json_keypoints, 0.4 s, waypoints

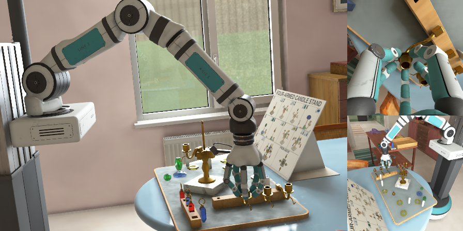R 642 -149 85, 0 4 -100, 100 5 0, 35, tips 0 -25 146, 24 -8 147, 15 21 147, -15 21 147, -24 -8 147. Base. Camera 434 -1369 543, 1 99 -17, 100 -3 -9
{"arm": {"points": [642.3, -154.7, 205.1, 614.4, -150.8, 85.3, 669.2, -147.9, 85.2], "thumb": [0.0, -25.4, 146.5], "index": [24.0, -7.5, 147.1], "middle": [14.9, 20.9, 146.8], "ring": [-14.7, 20.5, 147.0], "little": [-24.5, -7.6, 146.7]}, "base": [0.0, 0.0, 0.000]}

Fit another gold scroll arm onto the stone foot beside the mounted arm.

{"arm": {"points": [642.4, -153.7, 205.1, 617.4, -149.8, 85.1, 667.2, -147.3, 85.2], "thumb": [0.0, -22.4, 146.5], "index": [20.0, -6.5, 147.0], "middle": [12.9, 17.9, 146.8], "ring": [-12.7, 16.5, 147.0], "little": [-20.5, -6.6, 146.7]}, "base": [0.1, -0.6, 0.000]}
